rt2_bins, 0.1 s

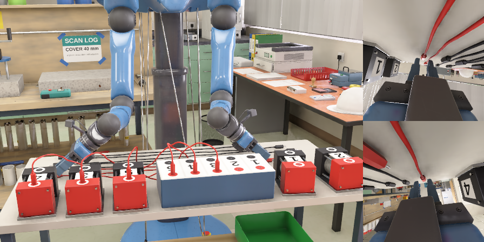R 538 -450 871, 0 -77 -64, 100 0 0, 22. L 534 254 872, 0 77 -64, -100 0 0, 22. Base. Camera 1793 -228 1399, -95 14 -29, 15 99 -1

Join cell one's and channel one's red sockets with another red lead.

0 128 127 125 128 128 129 197 128 129 125 128 128 128 197 128 128 128
